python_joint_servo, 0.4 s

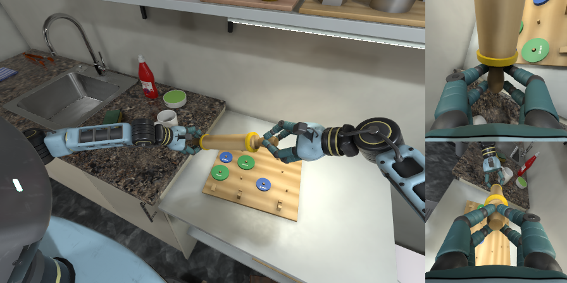R joints 144 73 -140 108 -28 53 172, 483 -200 301, 24 80 -54, 88 6 47, 0, tips 19 -8 130, 19 8 130, -19 10 130, -19 -10 130. L joints 65 48 -77 113 -133 45 -106, 557 52 135, 60 -49 -63, -78 -19 -59, 17, tips 18 16 131, 19 -17 131, -19 -20 131, -19 18 131. Torso joints 729. Base. Camera 92 -195 705, 63 26 -74, 35 -94 -3
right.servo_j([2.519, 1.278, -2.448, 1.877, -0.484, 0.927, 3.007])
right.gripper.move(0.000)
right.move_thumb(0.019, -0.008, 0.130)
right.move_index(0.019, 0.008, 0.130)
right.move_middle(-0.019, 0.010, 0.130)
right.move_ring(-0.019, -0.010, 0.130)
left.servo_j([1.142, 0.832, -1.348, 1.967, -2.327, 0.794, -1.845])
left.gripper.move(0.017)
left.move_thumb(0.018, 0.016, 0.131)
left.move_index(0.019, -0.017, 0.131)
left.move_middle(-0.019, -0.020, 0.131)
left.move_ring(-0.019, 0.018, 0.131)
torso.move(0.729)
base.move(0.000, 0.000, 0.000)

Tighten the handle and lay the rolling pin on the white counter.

right.servo_j([2.559, 1.263, -2.500, 1.877, -0.461, 0.918, 3.017])
right.move_thumb(0.019, 0.000, 0.126)
right.move_index(0.019, -0.004, 0.124)
right.move_middle(-0.019, -0.004, 0.124)
right.move_ring(-0.019, 0.002, 0.124)
left.servo_j([1.137, 0.837, -1.344, 1.970, -2.324, 0.783, -1.840])
left.gripper.move(0.002)
left.move_thumb(0.019, -0.015, 0.112)
left.move_index(0.019, 0.025, 0.103)
left.move_middle(-0.019, 0.026, 0.097)
left.move_ring(-0.020, -0.026, 0.098)
